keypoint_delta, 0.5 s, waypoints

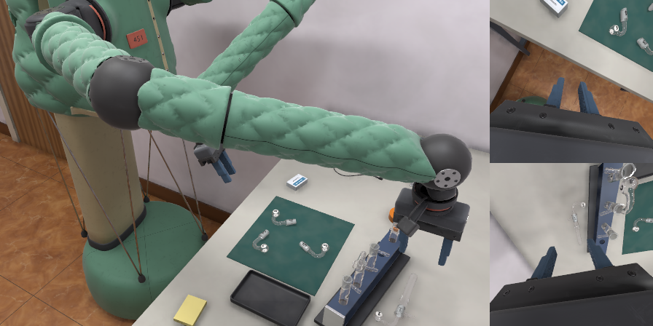R 323 622 580, 10 99 3, -85 7 52, 59. L -48 753 986, 45 88 -13, -28 0 -96, 28. Camera 804, 0 59 81, 100 1 0

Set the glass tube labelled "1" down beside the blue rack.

R497494500503497497503500497 L502501500499499499499499499
